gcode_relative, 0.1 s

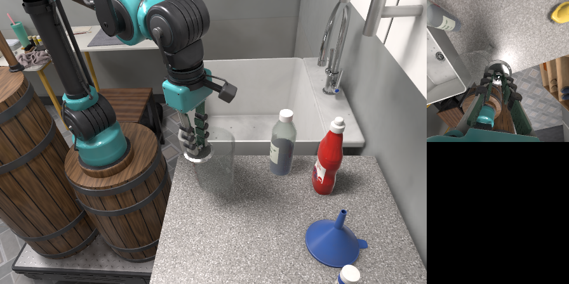R 623 -324 536, 0 1 -100, -55 -83 -1, 19. Camera 724 -780 961, -11 73 -68, 99 8 -7

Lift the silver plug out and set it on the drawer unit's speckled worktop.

G91 G1 X-3.8 Y-17.5 Z-13.4 A0.0 B0.1 C-2.0 S0.0
